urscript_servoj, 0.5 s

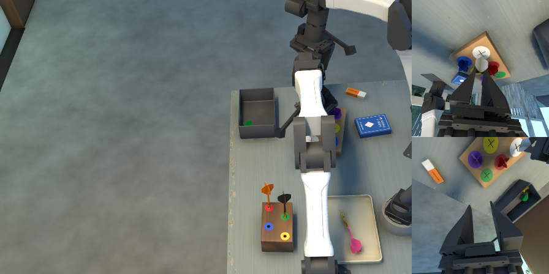R joints 2 22 72 83 79 6, 395 -251 150, 5 20 -98, 6 98 20, 40. L joints 54 43 54 71 74 -55, 330 -92 75, -11 -31 -94, 93 -36 1, 17. Camera -246 841 1323, 49 -45 -75, -77 -62 -13
servoj([0.0329, 0.3790, 1.2640, 1.4402, 1.3728, 0.0999]) # right
rq_move(118) # right
servoj([0.9428, 0.7577, 0.9494, 1.2371, 1.2932, -0.9654]) # left
rq_move(197) # left

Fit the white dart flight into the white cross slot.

servoj([0.9428, 0.7534, 0.9847, 1.2064, 1.2929, -0.9363]) # left
rq_move(201) # left
